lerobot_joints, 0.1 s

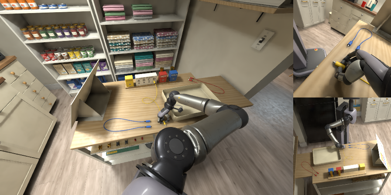R joints 95 128 59 106 117 75 115, 149 -393 849, -40 23 -89, 73 67 -15, 3, tips 14 27 90, 15 49 91, 5 37 55, -8 34 50. Torso joints 799. Base. Head -58 49. Camera 90 -69 1469, 35 -56 -75, -85 -52 0
{"j1.pos": 94.9, "j2.pos": 128.4, "j3.pos": 59.1, "j4.pos": 106.0, "j5.pos": 116.8, "j6.pos": 74.6, "j7.pos": 115.2, "grip.pos": 4, "thumb_x.pos": 14.4, "thumb_y.pos": 27.2, "thumb_z.pos": 89.8, "index_x.pos": 15.3, "index_y.pos": 48.8, "index_z.pos": 90.8, "middle_x.pos": 5.4, "middle_y.pos": 36.6, "middle_z.pos": 54.9, "ring_x.pos": -8.2, "ring_y.pos": 34.1, "ring_z.pos": 49.6, "t1.pos": 798.8, "forward.pos": 0.0, "left.pos": 0.0, "turn_left.pos": 0.0, "pan.pos": -58.4, "tilt.pos": 48.8}

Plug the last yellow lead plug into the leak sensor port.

{"j1.pos": 94.9, "j2.pos": 128.4, "j3.pos": 59.0, "j4.pos": 105.9, "j5.pos": 116.8, "j6.pos": 74.6, "j7.pos": 115.1, "grip.pos": 0, "thumb_x.pos": 15.1, "thumb_y.pos": 31.0, "thumb_z.pos": 88.5, "index_x.pos": 15.9, "index_y.pos": 45.3, "index_z.pos": 89.4, "middle_x.pos": 5.4, "middle_y.pos": 36.5, "middle_z.pos": 54.3, "ring_x.pos": -8.2, "ring_y.pos": 34.5, "ring_z.pos": 48.8, "t1.pos": 798.7, "forward.pos": 0.1, "left.pos": -0.1, "turn_left.pos": 0.0, "pan.pos": -58.4, "tilt.pos": 48.8}
